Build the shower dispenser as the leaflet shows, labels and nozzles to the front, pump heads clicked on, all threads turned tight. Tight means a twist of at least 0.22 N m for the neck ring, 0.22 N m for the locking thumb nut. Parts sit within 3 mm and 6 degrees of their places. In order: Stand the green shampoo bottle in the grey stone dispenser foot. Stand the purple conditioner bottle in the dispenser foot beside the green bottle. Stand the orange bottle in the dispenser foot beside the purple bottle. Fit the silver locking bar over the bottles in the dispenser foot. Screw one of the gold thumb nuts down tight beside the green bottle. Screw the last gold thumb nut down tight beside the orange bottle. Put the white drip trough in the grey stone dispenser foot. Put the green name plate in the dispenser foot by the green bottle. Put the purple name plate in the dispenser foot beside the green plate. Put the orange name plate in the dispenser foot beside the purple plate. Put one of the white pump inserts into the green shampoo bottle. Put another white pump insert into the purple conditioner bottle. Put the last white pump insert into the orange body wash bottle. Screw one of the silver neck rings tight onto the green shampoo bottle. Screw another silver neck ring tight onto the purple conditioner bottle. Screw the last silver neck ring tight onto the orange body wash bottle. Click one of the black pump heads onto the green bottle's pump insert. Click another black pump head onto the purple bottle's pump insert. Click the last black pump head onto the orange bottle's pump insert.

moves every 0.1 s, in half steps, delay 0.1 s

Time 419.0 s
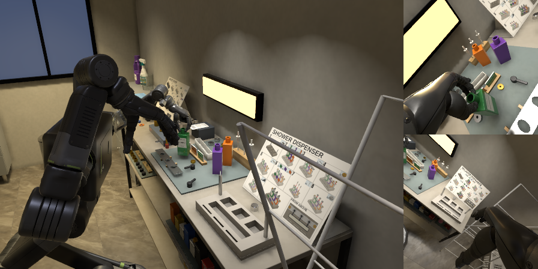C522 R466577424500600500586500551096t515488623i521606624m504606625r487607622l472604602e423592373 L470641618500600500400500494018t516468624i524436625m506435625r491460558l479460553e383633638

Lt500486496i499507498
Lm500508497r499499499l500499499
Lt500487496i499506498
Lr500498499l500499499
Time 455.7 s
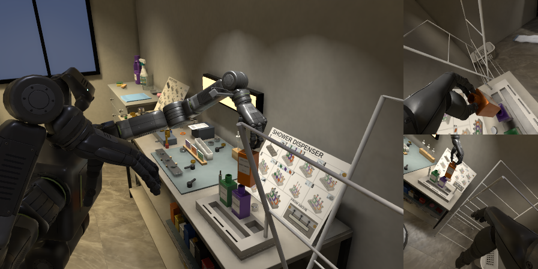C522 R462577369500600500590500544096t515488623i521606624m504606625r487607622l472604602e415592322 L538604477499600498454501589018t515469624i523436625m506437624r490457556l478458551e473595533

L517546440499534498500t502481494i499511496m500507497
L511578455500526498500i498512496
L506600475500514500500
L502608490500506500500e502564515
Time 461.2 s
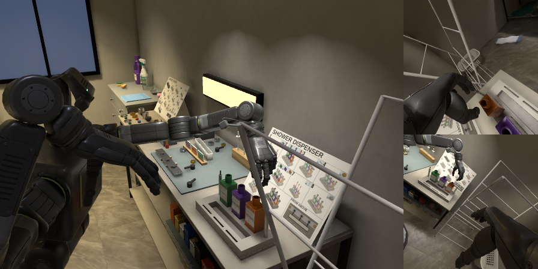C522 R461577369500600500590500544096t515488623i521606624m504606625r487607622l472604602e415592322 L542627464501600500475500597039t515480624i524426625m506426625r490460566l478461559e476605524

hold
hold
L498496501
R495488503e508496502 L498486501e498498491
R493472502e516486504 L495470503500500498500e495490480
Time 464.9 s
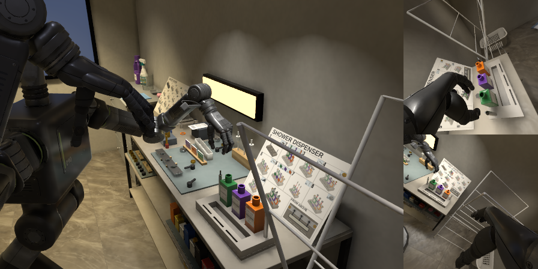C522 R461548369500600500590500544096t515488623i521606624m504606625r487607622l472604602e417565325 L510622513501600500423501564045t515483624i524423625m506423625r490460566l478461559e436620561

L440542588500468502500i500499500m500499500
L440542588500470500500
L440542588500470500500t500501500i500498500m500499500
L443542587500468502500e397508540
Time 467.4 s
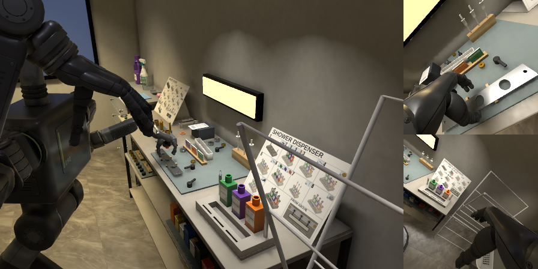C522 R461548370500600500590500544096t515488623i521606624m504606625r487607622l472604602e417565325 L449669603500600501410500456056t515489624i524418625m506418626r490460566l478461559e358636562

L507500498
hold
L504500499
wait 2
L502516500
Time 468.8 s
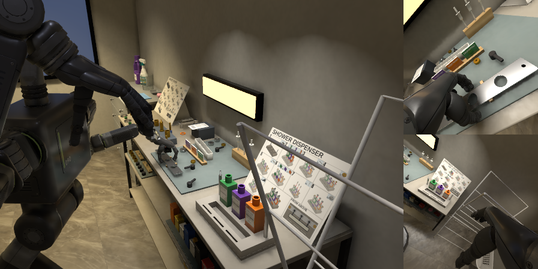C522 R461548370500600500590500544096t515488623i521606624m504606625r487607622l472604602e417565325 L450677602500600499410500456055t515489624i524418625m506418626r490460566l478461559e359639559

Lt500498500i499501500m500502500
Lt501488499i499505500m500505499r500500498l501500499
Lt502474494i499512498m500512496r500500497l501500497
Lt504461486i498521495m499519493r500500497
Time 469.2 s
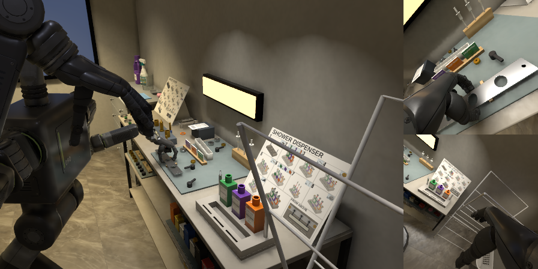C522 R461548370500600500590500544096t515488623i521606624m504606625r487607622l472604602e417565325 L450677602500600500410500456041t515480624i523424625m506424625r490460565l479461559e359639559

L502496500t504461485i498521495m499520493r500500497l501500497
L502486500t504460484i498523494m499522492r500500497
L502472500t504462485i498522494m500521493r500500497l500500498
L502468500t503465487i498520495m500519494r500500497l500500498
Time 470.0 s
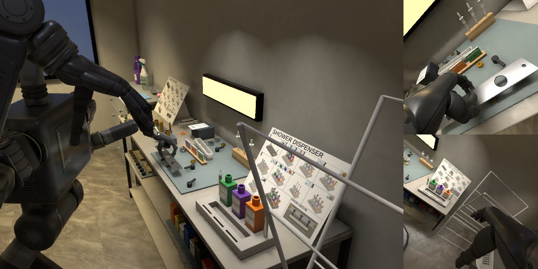C522 R461548370500600500590500544096t515488623i521606624m504606625r487607622l472604602e417565325 L450671602500600500410500456038t515478624i524425625m506425625r490459558l479460552e359637561

Lt501480495i499511498m500511497r499499499l500499499
L503496497
L512488476r500499499l500499499
L523480452t502477494i498512498m499512497r500499499
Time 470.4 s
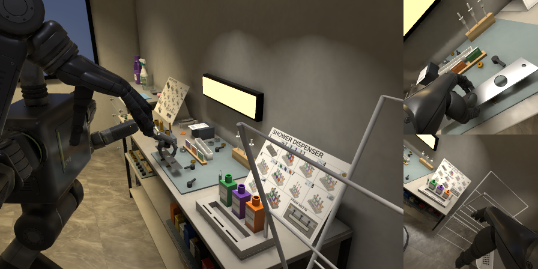C522 R461548370500600500590500544096t515488623i521606624m504606625r487607622l472604602e417565325 L451671602500600500410500456039t515479624i524425625m507425625r490459557l478459551e359637561

L535470428t503474493i498513497m499513496
L543462412500498500500t503473492i499514497m499514496r500499499
L547460403t503472492
L549462403
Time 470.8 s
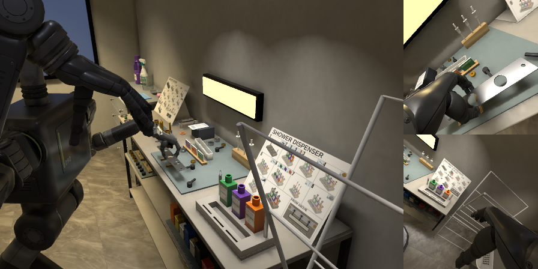C522 R461548370500600500590500544096t515488623i521606624m504606625r487607622l472604602e417565325 L458664586500600500410500456038t515479624i524426625m506426625r490457556l478458551e364640560

L551460404
L550460408
L550462408500498500500t502473492
L553464406
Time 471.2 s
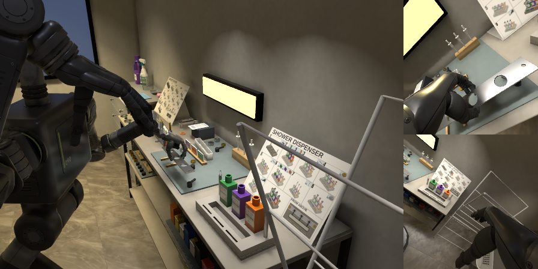C522 R461548369500600500590500544096t515488623i521606624m504606625r487607622l472604602e417565325 L468656566500600500411500455038t515479624i524426625m506426625r490457556l478458551e378643561

L555464405t502474493m500513497
L555464407
L557464407
L558466410t502476494i498512498m499512496
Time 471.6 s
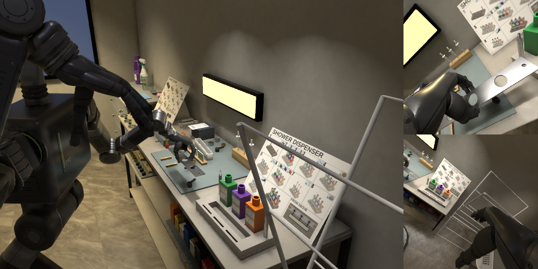C522 R461548369500600500590500544096t515488623i521606624m504606625r487607622l472604602e417565325 L480649545500600500411500455038t515479624i524426625m507426626r490457556l478458551e400644558

L561466408
L560468412t502477494i498511498
L563470413498498500500i499511498m500511497
L565472413t502477494
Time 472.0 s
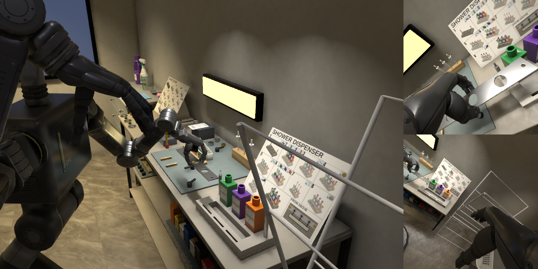C522 R461548369500600500590500544096t515488623i521606624m504606625r487607622l472604602e417565325 L493642526500600500411500454039t515479624i523426625m506426625r490457556l478458551e422643546

L569474414
L572476419
L574478420
L576478420
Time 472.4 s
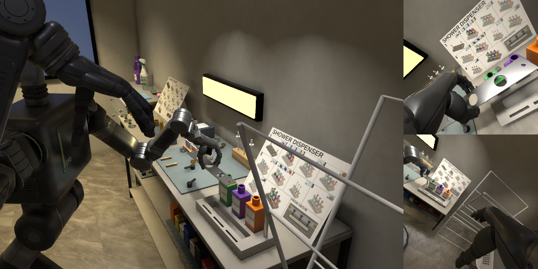C522 R461548369500600500590500544096t515488623i521606624m504606625r487607622l472604602e417565325 L508638508499600500411499454039t515479624i523426625m507426626r490457556l478458551e439638531

L576478422500498498500e566448451
L573480424e567432472
L572492428e561428480
L566508434e549436479
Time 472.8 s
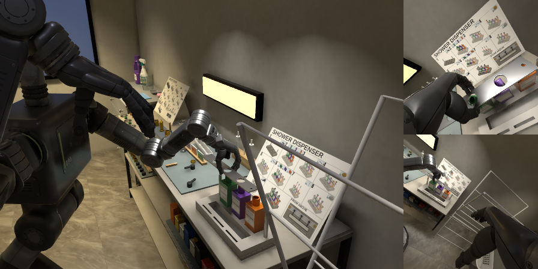C522 R462548369500600500590500544096t515488623i521606624m504606625r487607622l472604602e417565325 L524634491500600501412500453039t515479624i523426625m507426626r490457556l478458551e453625523

L544528458e525468484
L517540484e502500492
L500530498
L497510503
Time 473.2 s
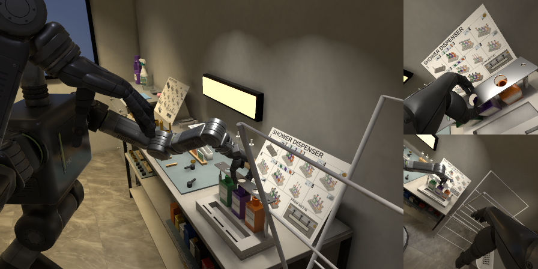C522 R462548369500600500590500544096t515488623i521606624m504606625r487607622l472604602e418565325 L532640482500600501412500453039t515479624i523426625m507426626r490457556l478458551e456621521

hold
hold
hold
hold
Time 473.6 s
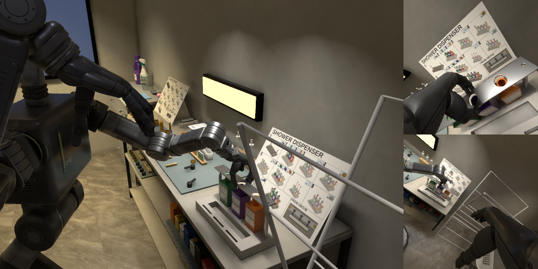C522 R462548369500600500590500544096t515488623i521606624m504606625r487607622l472604602e417565325 L532641483500600500412500453039t515479624i523426625m507426626r490457556l478458551e456622521

hold
L495496505
hold
hold
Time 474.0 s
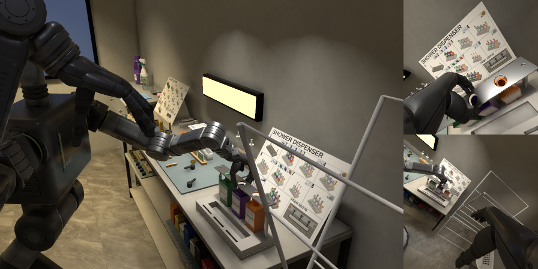C522 R462548369500600500590500544096t515488623i521606624m504606625r487607622l472604602e417565325 L532641483500600500412500453039t515479624i523426625m507426626r490457556l478458551e455622521

hold
L498502501502500500500
L498506501504500501500
L498510501
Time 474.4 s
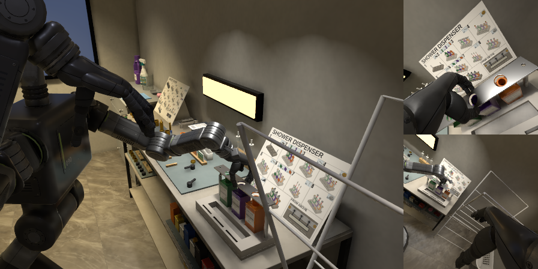C522 R462548369500600500590500544096t515488623i521606624m504606625r487607622l472604602e417565325 L532642483500600502412501453039t515479624i523426625m507426626r490457556l478458551e455622521

L498512501
L498514501
L500512502
L500506502
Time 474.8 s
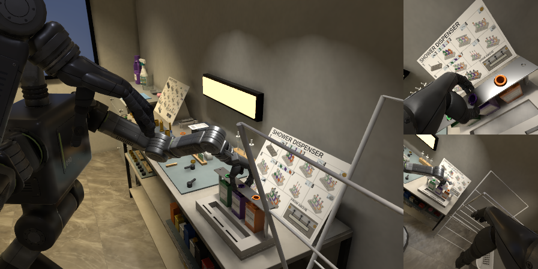C522 R462548369500600500590500544096t515488623i521606624m504606625r487607622l472604602e417565325 L532645483500600502412501453039t515479624i523426625m507426626r490457556l478458551e455623521

hold
hold
hold
L498504501
L498512501
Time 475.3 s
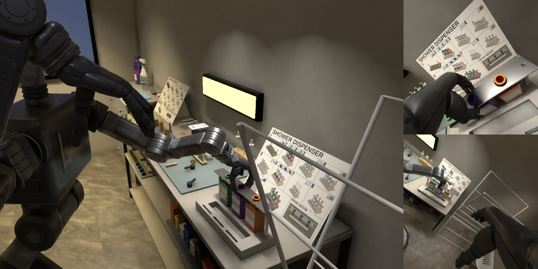C522 R462548369500600500590500544096t515488623i521606624m504606625r487607622l472604602e417565325 L532646483500600502412501453039t515479624i523426625m507426626r490457556l478458551e454624521

L497518503500500502500
L499516504
hold
L498502501
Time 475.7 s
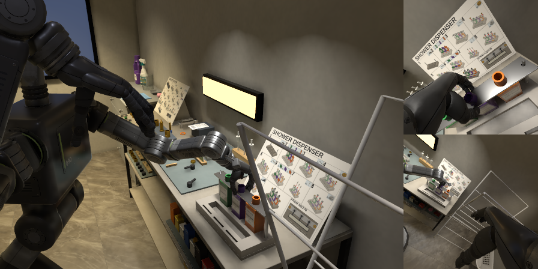C522 R462548369500600500590500544096t515488623i521606624m504606625r487607622l472604602e417565325 L532649483499600502412500453039t515479624i523426625m507426626r490457556l478458551e454625521

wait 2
Lt501483496i499508498m499509497
Lt500494499i500503499m500503499
Lt500501500i500499500m500499500
Lt500501500i500499500
Lt500502500i500498500m500498500
Lt500502500i500498500m500498500
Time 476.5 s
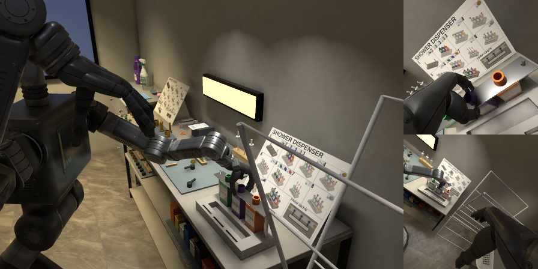C522 R462548369500600500590500544096t515488623i521606624m504606625r487607622l472604602e418565325 L532650483499600502412500453044t515482624i524423625m507423625r490457556l478458551e453625521

Lt500506500i500495500m500495500r500501502l500501501
Lt500507500i500494500m500494500
Li500496500m500496500r500501505l501502505
Li500499500l500501504
L500494502r500501507l501501506
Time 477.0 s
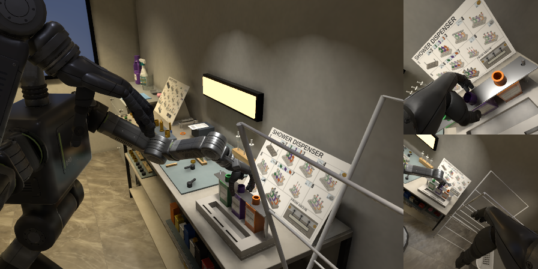C522 R462548369500600500590500544096t515488623i521606624m504606625r487607622l472604602e418565325 L532650483499600502412500453056t515488624i524417625m507418625r490459560l478460554e453625521

L499472504
L496448507500498500500t500499500i500501500m500501500r500501503l501501503
L491432529500490500500r500500502e514474516
L486432554500480500500l500500501e515464539
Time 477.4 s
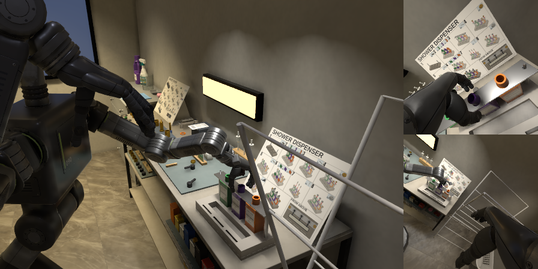C522 R462548369500600500590500544096t515488623i521606624m504606625r487607622l472604602e418565325 L531643484499600502412500452056t515489624i524418625m507418625r490460565l479461559e456622522

L482460580500472500500t500499500i500501500m500501500e503478552
L478490595500468500500e489498553
L476510601500466500500t500495500i500502500m500503499r500500499e477514550
L476512601500464498500t500498500i500502500m500502500r499500500e476514547
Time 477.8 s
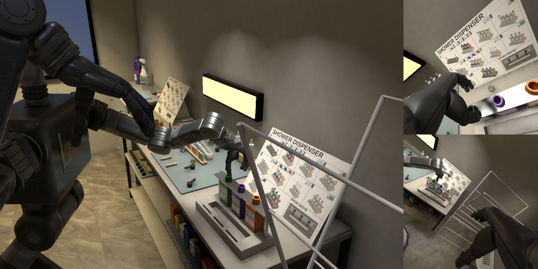C522 R462548369500600500590500544096t515488623i521606624m504606625r487607622l472604602e418565325 L528636501499600501424500435054t515488624i524419625m507419625r490460566l479461560e454620533

L476516601500464500500t500495500i500503500m500503500r500500499
L475516599500464500500t500499500i500502500m500501500r500501500
L473516598500464500500t500497500m500502500r500500499
L470518600500464500500t499500500m500501500r500500501e474488563
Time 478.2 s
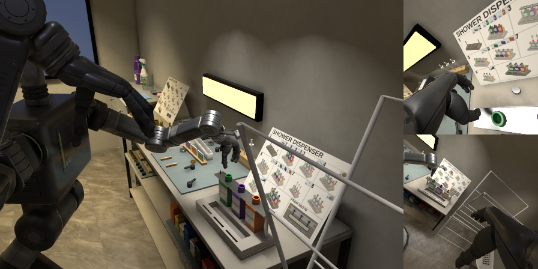C522 R462548369500600500590500544096t515488623i521606624m504606625r487607622l472604602e417565325 L523640522499600501445501417047t515483624i524422625m507422625r490460566l479461560e448623542

L469520597500464500500i500501500e473468580
L465522598500464500500i501500500e470468577
L462526593500464500500t501496500i500502500m500502500r500500499l500500499e467480564
L459526595500464500500t500499500i500502500r500500499l501500500e463488555
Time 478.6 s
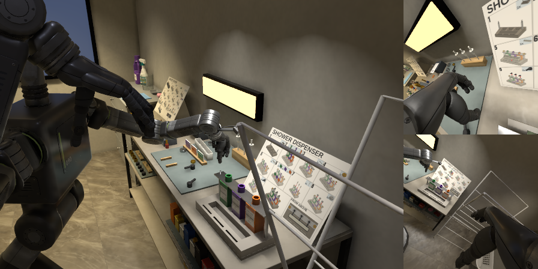C522 R461548369500600500590500544096t515488623i521606624m504606625r487607622l472604602e417565325 L516645543499600501468500405046t515483624i524422625m506423625r490460566l479461560e442618558

L457528594500464500500t500496500i499502500m500502500l500500499e460494545
L454530591500464500500t500499500i500502500l500500501e459500539
L453532587500464500500t500497500m500502500l499500500
L449534588500464500500t500501500i500502500m500501500l500500501
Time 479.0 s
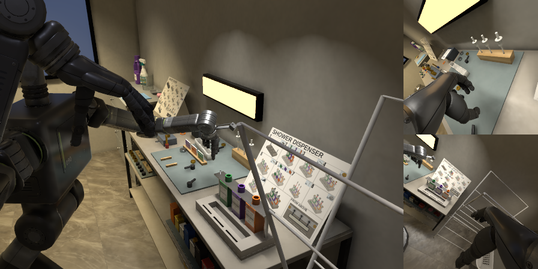C522 R461548369500600500590500544096t515488623i521606624m504606625r487607622l472604602e417565325 L507651562500600501495501400040t515480624i524425625m506425625r490460566l479461559e433618567

L447534586500466500500t500501500i500501500
L445538587500464500500t500501500l501500500
L448536584500464500500t500495500i500502500m500502500
L446536583500464500500t500498500
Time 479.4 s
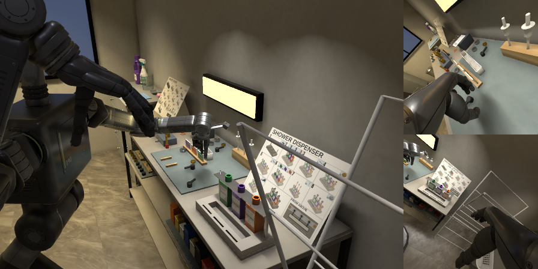C522 R461548369500600500590500544096t515488623i521606624m504606625r487607622l472604602e417565325 L496659581500600500521500402039t515480624i524426625m506426625r490460566l479461560e424619573

L446536583500466500500t500495500i500503500m500502500e463494524
L449536578500468500500t500499500i500501500m499500500
L462532560500476500500t500501500m500500501r500500501
L474530537502484500500i500499500m500500501
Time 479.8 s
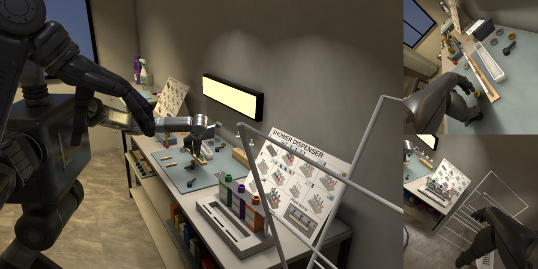C522 R461548370500600500590500544096t515488623i521606624m504606625r487607622l472604602e417565325 L485667598500600499544499410033t515476624i524429625m506428625r490460566l479461560e417618576

L487518517502492500500m501500500
Lm500500499
hold
hold
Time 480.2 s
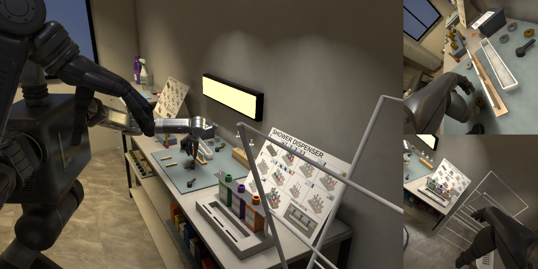C522 R461548370500600500590500544096t515488623i521606624m504606625r487607622l472604602e417565325 L483671601500600500549500413035t515478624i524428625m506428625r490460566l479461560e416619576

hold
hold
L502498499
L503498497
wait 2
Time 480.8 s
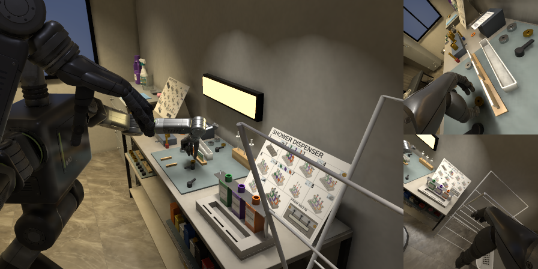C522 R461548370500600500590500544096t515488623i521606624m504606625r487607622l472604602e417565325 L483671601500600500549500413035t515478624i524428625m506428625r490460566l479461560e417619576

hold
L500516500
L500532500
L498538500
L498532500
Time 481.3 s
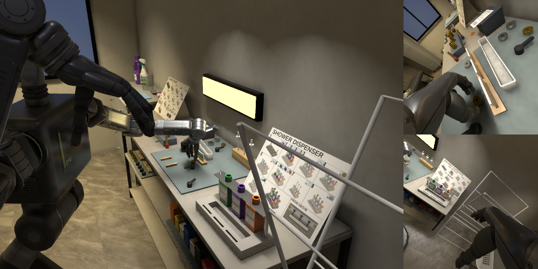C522 R461548370500600500590500544096t515488623i521606624m504606625r487607622l472604602e417565325 L483675601500600500549500413035t515478624i524428625m506428625r490460566l479461560e417621575

L500520498
hold
hold
Lt500497500i500503500m500502500
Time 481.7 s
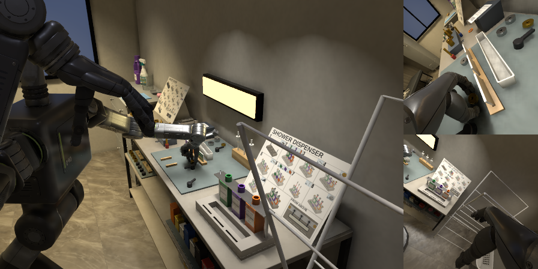C522 R461548370500600500590500544096t515488623i521606624m504606625r487607622l472604602e417565325 L483679600500600500549500413035t515478624i524428625m506428625r490460566l479461560e417622574

Lt500495500i500505500m500508500
Lt500495500i500505500m500504500
Lt500496500i500505500m500505500
Lt500496500i500505500m500504500
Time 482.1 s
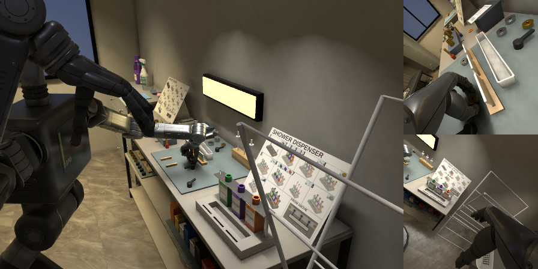C522 R461548370500600500590500544096t515488623i521606624m504606625r487607622l472604602e417565325 L483679601500600500549500413024t515473624i524434625m506434625r490460566l479461560e417622574

Lt500500499i500501500m500500501
Lt501487496i499506498m500504498r500500498l500500499
Lt502476492i498511496m500510495r500500497l500500497
L500496500t503473490i498513495m499512494r500500497
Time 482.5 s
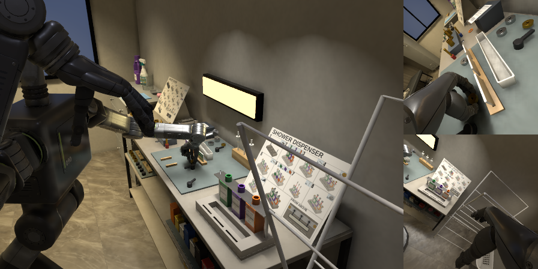C522 R461548370500600500590500544096t515488623i521606624m504606625r487607622l472604602e417565325 L483679601500600500549500413019t515470623i523436625m506436625r490460565l479461558e417622574

L500484500t503474490i498513496m499512495r500500497l501500497
L500472500t503474490i498514496m499513495r500500497
L498468500r500500497l501499498
L498472500t502475491m500512495r500500497l500500498
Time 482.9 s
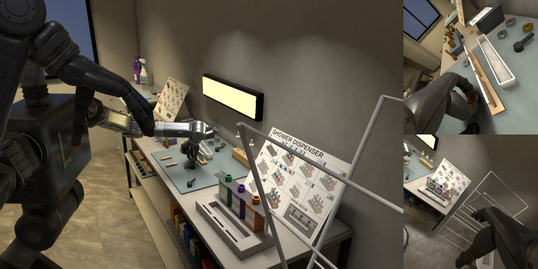C522 R461548370500600500590500544096t515488623i521606624m504606625r487607622l472604602e417565325 L483675601500600500549500413018t515469623i523436625m505436625r490460561l479460555e417621575

L500482500t502477492i498513496r500500497l500500498
Lt502479493i499511496m501510496l500500498
Lt502481493m500509496r500499498l500499498
Lt502482494i499509497m500508497
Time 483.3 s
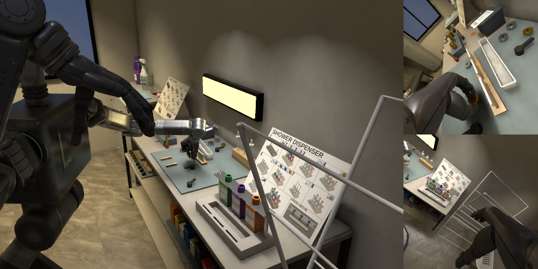C522 R461548370500600500590500544096t515488623i521606624m504606625r487607622l472604602e417565325 L483672601500600500549500413018t515470624i524437625m506436625r491460558l479460552e417620575

L501498496t502484495i498508498m500507497l500499499
L514494479500502500500t502483495r499499499l500499499
L528492455500506500500i498509497m500508497
L543486430500510500500r499499499
